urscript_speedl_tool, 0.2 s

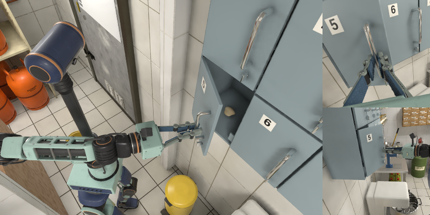R 105 632 404, 95 8 30, 30 0 -95, 11. Camera 2151, 0 79 61, 100 0 0

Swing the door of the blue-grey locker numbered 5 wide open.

speedl(in_tool([-0.011, -0.076, -0.128, -0.31, 0.01, 0.03]), a=5)
rq_move(255)
